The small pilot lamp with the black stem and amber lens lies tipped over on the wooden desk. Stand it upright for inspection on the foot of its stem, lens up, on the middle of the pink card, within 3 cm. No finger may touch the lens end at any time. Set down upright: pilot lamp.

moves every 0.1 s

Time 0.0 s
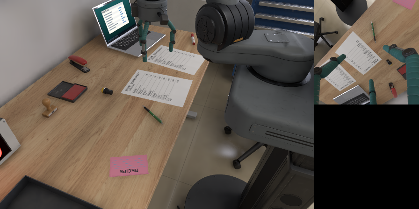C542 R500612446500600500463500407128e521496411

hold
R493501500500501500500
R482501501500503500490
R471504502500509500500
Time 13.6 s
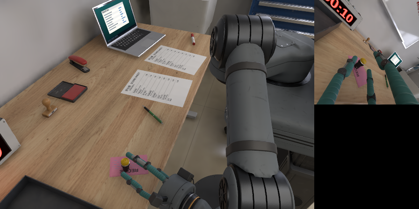C542 R486651347425512565491401508062e542584288

R508464493
R505468496
R502480499
R500493500
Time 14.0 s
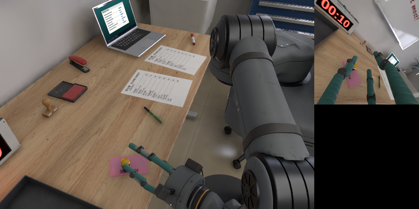C542 R489638344425513565490401508062e545571284

hold
hold
hold
hold
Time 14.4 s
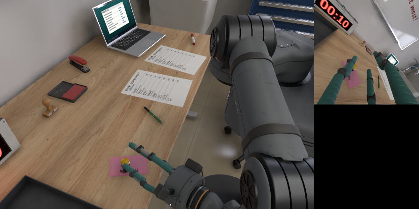C542 R489638344425511566491401508062e544572284

hold
hold
hold
hold
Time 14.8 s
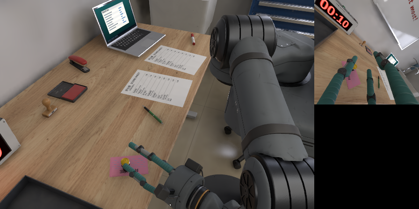C542 R489638344425511566491401507062e544572284

hold
hold
hold
hold
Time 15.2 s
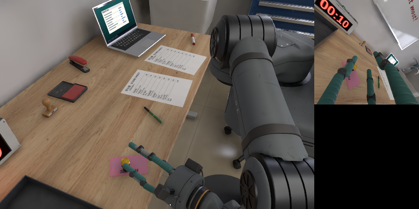C542 R489638344425511566491401507062e544572284

done
